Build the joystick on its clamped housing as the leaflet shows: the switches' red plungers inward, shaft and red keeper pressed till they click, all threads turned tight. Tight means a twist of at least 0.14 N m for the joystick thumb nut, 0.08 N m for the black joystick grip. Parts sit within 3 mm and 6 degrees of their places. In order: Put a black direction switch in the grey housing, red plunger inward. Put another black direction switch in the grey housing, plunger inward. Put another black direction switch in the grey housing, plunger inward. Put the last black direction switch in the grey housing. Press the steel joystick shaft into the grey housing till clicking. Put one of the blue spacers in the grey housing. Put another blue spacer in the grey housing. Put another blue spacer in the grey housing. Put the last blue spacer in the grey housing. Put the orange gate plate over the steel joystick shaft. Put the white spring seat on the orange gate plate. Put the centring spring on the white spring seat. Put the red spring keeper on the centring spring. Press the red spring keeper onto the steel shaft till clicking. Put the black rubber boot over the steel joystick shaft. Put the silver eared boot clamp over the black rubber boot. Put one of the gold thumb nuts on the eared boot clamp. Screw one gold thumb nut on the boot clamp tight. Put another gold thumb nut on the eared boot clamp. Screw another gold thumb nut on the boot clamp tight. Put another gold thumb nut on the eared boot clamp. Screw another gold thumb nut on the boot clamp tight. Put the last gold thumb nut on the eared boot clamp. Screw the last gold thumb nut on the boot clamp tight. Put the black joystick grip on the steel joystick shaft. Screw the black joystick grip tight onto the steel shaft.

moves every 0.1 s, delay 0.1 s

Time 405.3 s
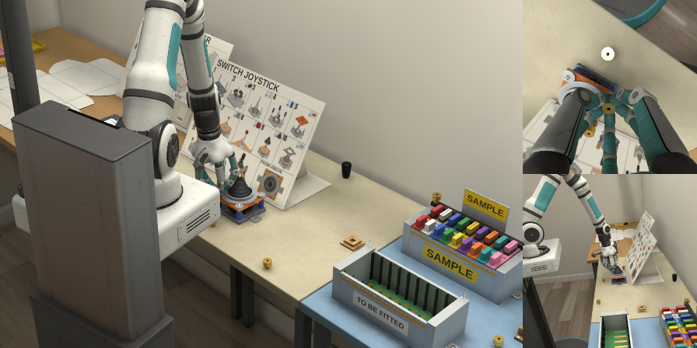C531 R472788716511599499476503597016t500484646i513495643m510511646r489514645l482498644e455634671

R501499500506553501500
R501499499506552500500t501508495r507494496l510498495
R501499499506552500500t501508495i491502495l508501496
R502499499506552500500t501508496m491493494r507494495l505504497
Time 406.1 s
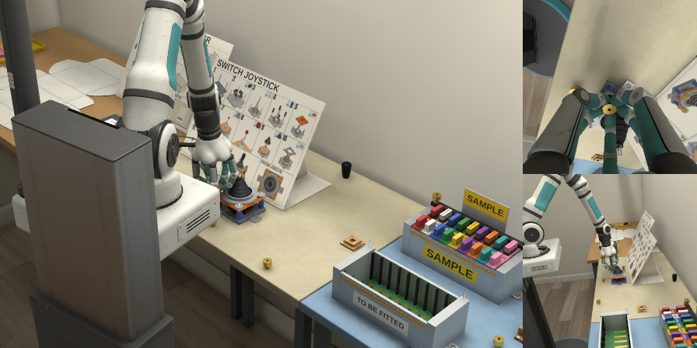C531 R472788716510599500599490513016t500485645i513496643m510512647r490515645l485493643e455634671

R501499498505551500500t502507497
R501499497506552500500t502507497m489493493
R500499497506552500500t502507496
R500499497505552500500t502507496
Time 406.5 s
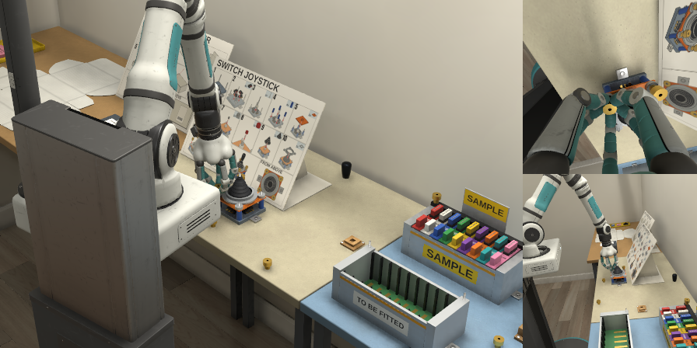C531 R472788716510599500579492440016t500485646i514495643m510512647r490515645l485493643e455634671

R500499497504547500500t502507496i490503494l503504498
R500499497504538500500t502507497m488492493
R499499497503524500500t502507497l502504499
R499499497501510500500t502507497r505491495
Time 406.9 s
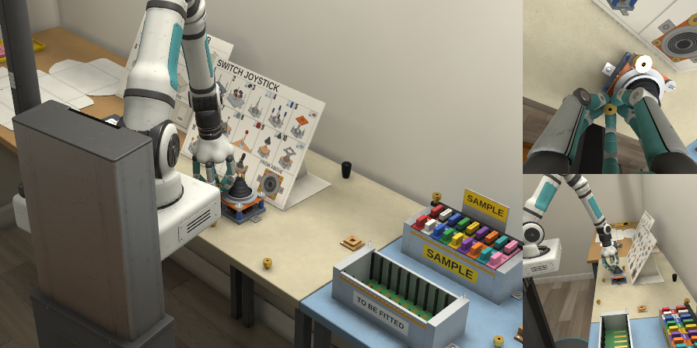C531 R473788716510599500528497404016t500486646i514496643m510512647r491516645l485494643e455634671

Rt502507496m488492492
Rt502507496l502504499
Rt502507496m490491493r505492495
R499498497500498500500t501503498i495502497m494496497r502496498l501502499
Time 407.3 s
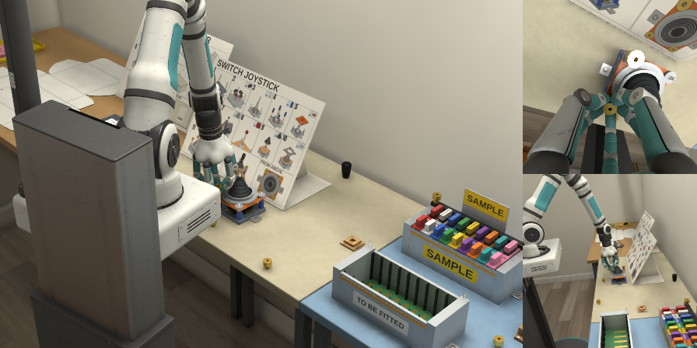C531 R473788716510599500523497403016t500486646i514496643m510512647r491515645l485494643e455634671

R498497497500496500500t500500501i500500501m500501500r500500501l501500500
R498495497499487500500t500499500i501500500r500501500l499500500
R498494497497475500500i500500499m500501500r499501500
R499495498496464500500t500499499i499500498m500500499l498500500
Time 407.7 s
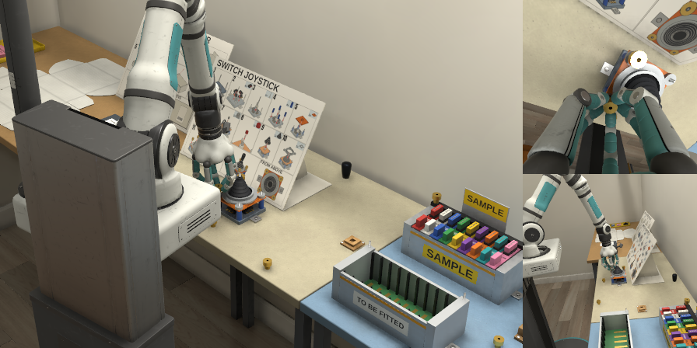C531 R472787716510599500537496407019t500484647i517495645m512514648r490516646l484493644e455634670

R500497499495454500500t500499499i499500498m500500499r499502500l498499500
R500499499495449500500t500499499i501499499m500500499r499501500
R500499499495448500500t500499500i501499500l500500499
R500499499494448500500m501500499r501499500l501501500
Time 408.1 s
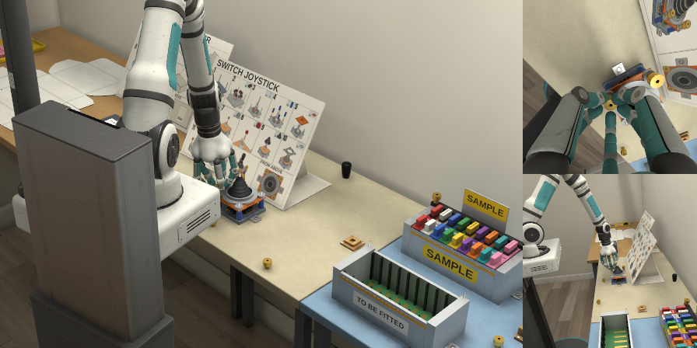C531 R472786716510599500588491454022t500482646i517495643m512515647r489517645l482493644e454633670

R500499499494448500500i499500500l502501500
R500499499495448500500i498501500l503501500
R500499498495447500500t500498500i499501501m500501501r500499500l501501501
R500499498495447500500i501500502m500502501r499500501l498500502
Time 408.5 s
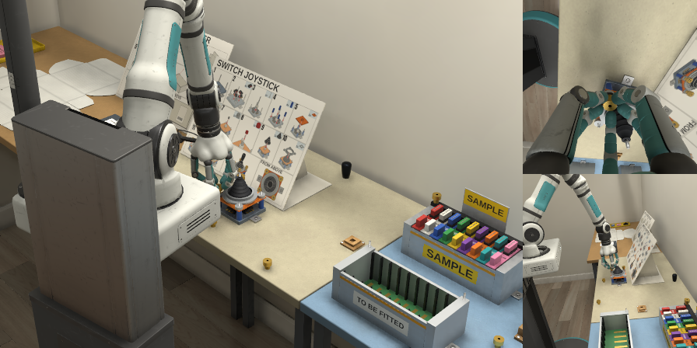C531 R472786716511599500594490531022t500482646i516495643m513515646r490516645l484494643e454633670

R501499499494448500500t500498500i502499502m500502500
R501499499494448500500r499501500
R500500499494448500500t500499500i502499501r499500500l498500501
R500499499495448500500i502499501r499501500l498500501
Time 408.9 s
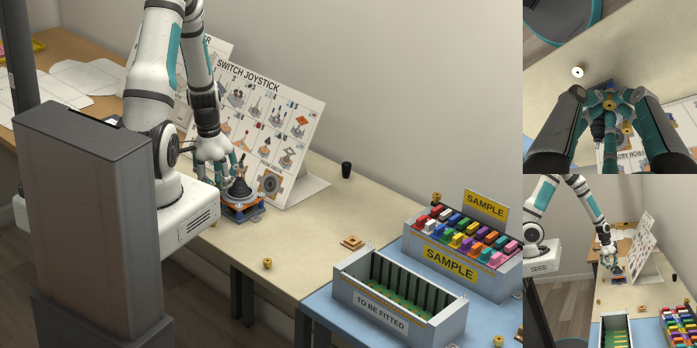C531 R472786716511599500543496590025t500480646i518494645m513517647r489517646l482494645e454633670

R500499499495448501500
R500499498494448500500
R500499499494448500500i501500500l499500500
R500499499495447500500r499500500
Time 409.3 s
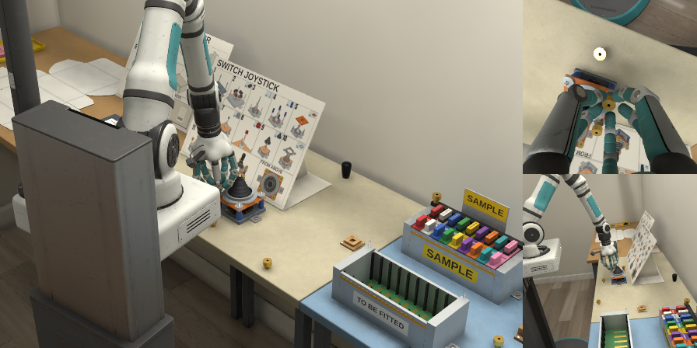C531 R472786716511599499466504594026t500479646i519494646m513517646r488517646l481494646e454633670

R501499499495447500500
R500499498494448500500
R500499499494448500500
R500499499495448500500
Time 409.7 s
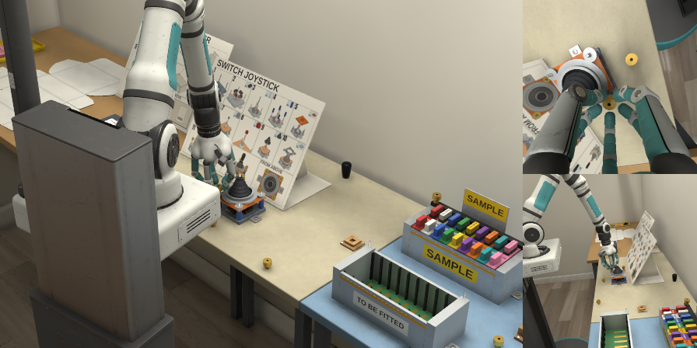C531 R472786716511599499414509550026t500479646i520494646m513517646r487517646l480494646e454633670

R501501499496454500500
R501504498496463500500
R501504498497476500500
R501501499499490500500
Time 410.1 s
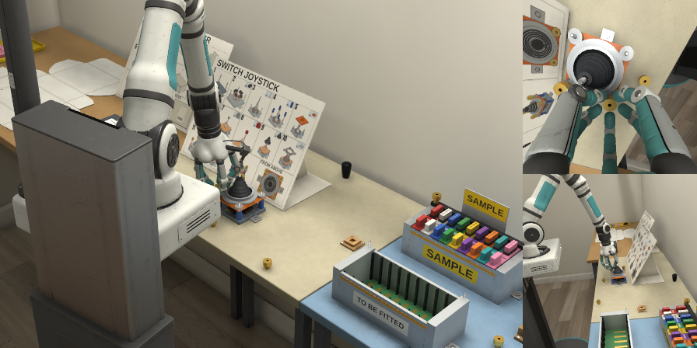C531 R472787716511599499403510478026t500479646i520494646m513517646r487517646l480494646e455634671

hold
hold
hold
R500499499501501500500t500503500i497501500m498497500r502498500l502501500
R500499499501503500500t500504500i496501500m497496500r502497500l504501500
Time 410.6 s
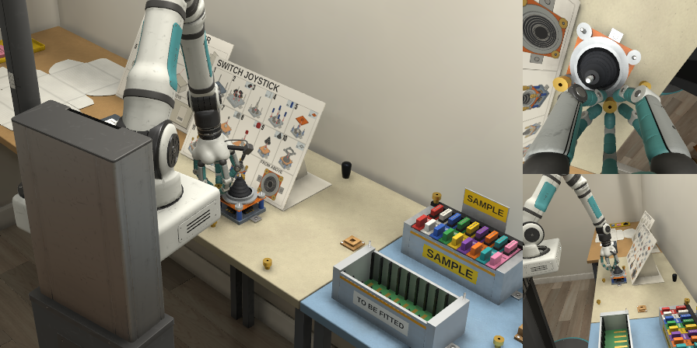C531 R472787716511599500404510474026t500479646i520494646m513517646r487517646l480494646e455634671

R500499499501506500500r502497500
R500499499501510500500t500504500i496501500m497496500r503496500l504501500
R500499499502519500500t500499500i501500500m499500499l504501500
R500500499503530500500i501500500m499500499r503496500l499500500
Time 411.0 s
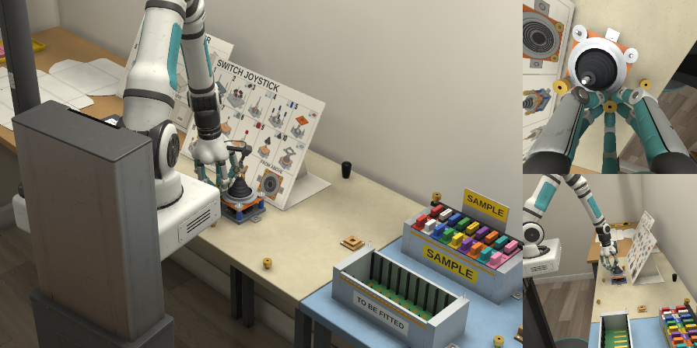C531 R472787716511599500401511487019t500483647i517494647m511514647r490514647l483495647e455634671

R500500498504540500500t500502499i497501499m497497498r501499499l502501499
R500499498505547500500t500507497i491503496m494492496r503495496l507502496
R501499498506551500500t500511495i487505493m491489493r505491493l512503493
R501499499506552500500t500511495i487505493m491488493r506488493l514504493
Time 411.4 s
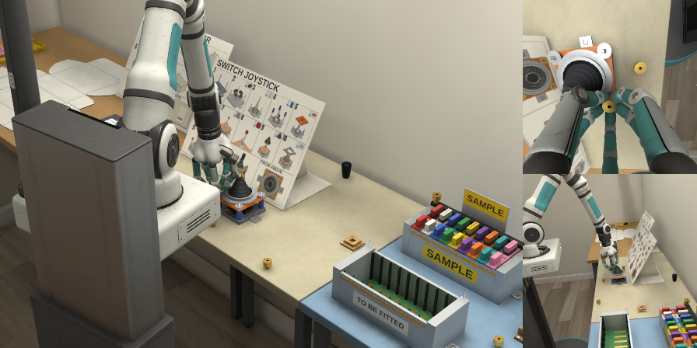C531 R472788716511599500413510549017t500482646i516494646m509513646r491514646l484495646e455634671

R500499499506552500500m492488493r506488493l513503493
R500499499506552500500i489504494
R500499499506552500500l514503492
R500499499505552500500
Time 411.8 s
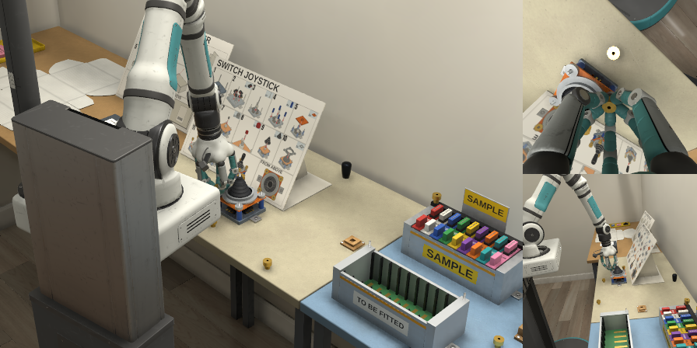C531 R472788716511599500474503596016t500483646i515495646m508513646r491513646l484496646e455634671

R500499499505552500500
R500499498506552500500
R500499498506551500500m493488492r505487492
R500499499506551500500
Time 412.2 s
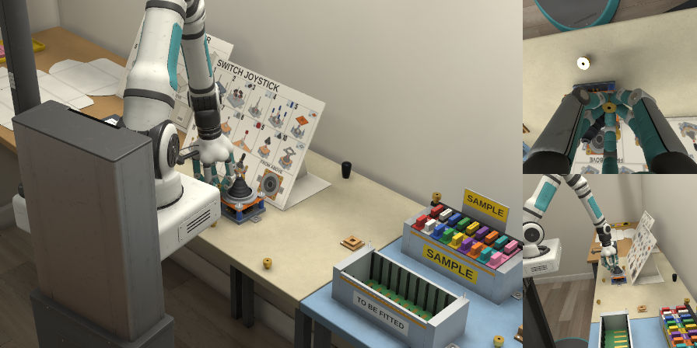C531 R472788716510599499550495586016t500484646i515495646m509513647r491514646l484496646e455634671

R500499499506552500500
R500499498506552499500
R500499498506552499500
R500499499506552500500m492487491r505486492l513501493
